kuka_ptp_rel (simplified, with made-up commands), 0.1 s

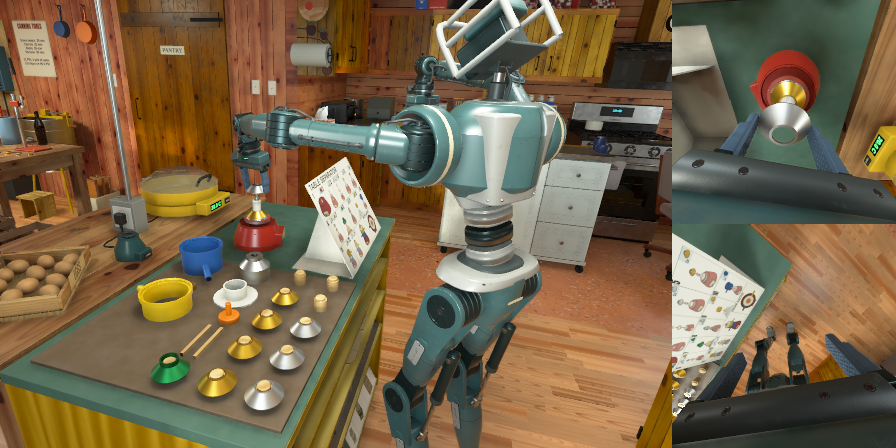R joints 120 37 -93 106 -63 98 -110, 396 -131 375, 0 0 -100, 0 -100 0, 110. L joints 96 46 -103 55 -73 80 122, 592 381 199, 7 -16 -99, 91 41 0, 68. Torso joints 483. Base. Camera -599 882 566, 77 -53 -36, -56 -83 3

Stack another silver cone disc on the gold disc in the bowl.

R: PTP_REL {A1 -0.03, A2 0.02, A3 -0.01, A4 -0.04, A5 -0.02, A6 0.00, A7 -0.06}
L: PTP_REL {A1 -0.15, A2 -0.25, A3 0.03, A4 -0.51, A5 0.04, A6 0.00, A7 -0.26}
L: GRIP(58.6)
